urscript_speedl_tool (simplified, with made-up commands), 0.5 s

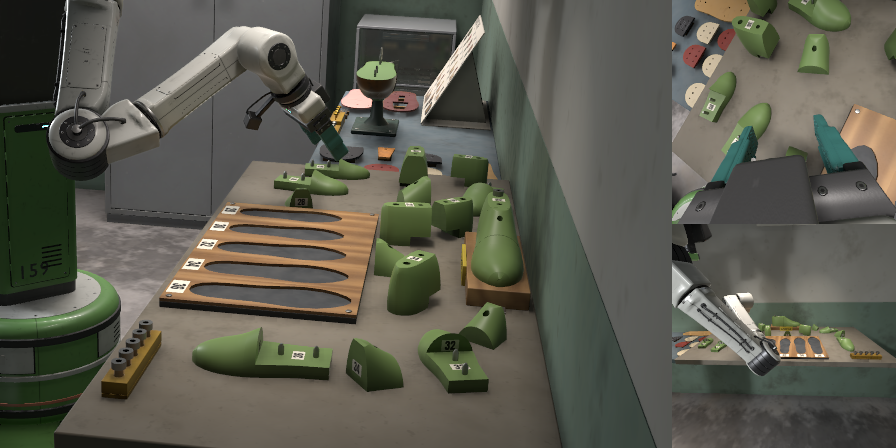R 8 447 1862, 49 77 41, 51 13 -85, 72. Base. Camera 566, 2 31 95, 100 -5 0

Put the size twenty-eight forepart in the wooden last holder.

speedl(in_tool([0.036, -0.002, 0.004, -0.06, 0.25, 0.00]), a=5)
rq_move(60)
set_base([0.000, 0.000, 0.000])
